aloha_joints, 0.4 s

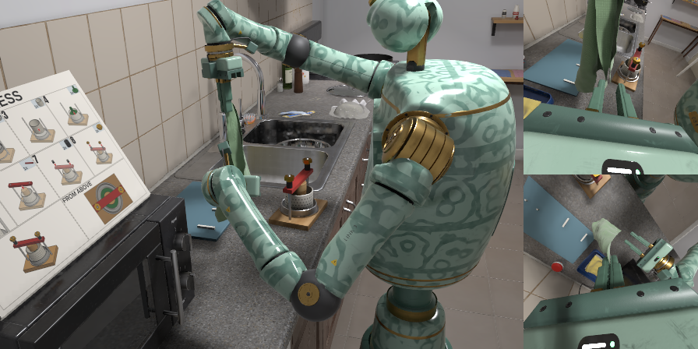R joints 110 11 -76 69 162 -143 -111, 475 -39 395, -7 6 -100, -78 62 9, 2. L joints 34 28 -28 112 112 -84 -16, 424 31 217, 5 -91 -40, -100 -6 0, 21. Torso joints 431. Base. Camera 128 1126 726, 20 -90 -39, -98 -21 -4
[0.593, 0.481, -0.489, 1.954, 1.957, -1.466, -0.273, 0.19, 1.914, 0.189, -1.320, 1.200, 2.819, -2.501, -1.942, 0.02, 0.431, 0.000, 0.000, 0.000]

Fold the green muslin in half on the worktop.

[0.586, 0.435, -0.506, 1.953, 1.900, -1.464, -0.264, 0.16, 1.917, 0.188, -1.321, 1.199, 2.822, -2.502, -1.942, 0.00, 0.430, 0.000, 0.000, 0.000]
